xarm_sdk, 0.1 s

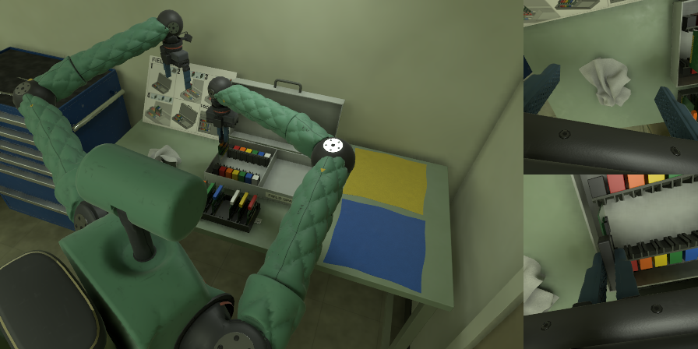R 629 428 993, 1 0 -100, 41 -91 1, 11. L 605 650 1160, 0 0 -100, 0 -100 0, 110. Base. Camera -92 -423 1835, 55 49 -68, 69 -72 3
right.set_servo_cartesian([628.8, 428.4, 993.4, 179.7, -0.4, 24.1])
right.set_gripper_position(85)
left.set_servo_cartesian([605.4, 650.4, 1160.3, 180.0, 0.1, 0.0])
left.set_gripper_position(850)
base.move(0.0, 0.0, 0.0)

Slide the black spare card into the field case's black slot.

right.set_servo_cartesian([629.0, 428.7, 987.8, 179.7, -0.4, 24.1])
right.set_gripper_position(0)
left.set_servo_cartesian([605.6, 650.2, 1160.3, 180.0, 0.0, 0.0])
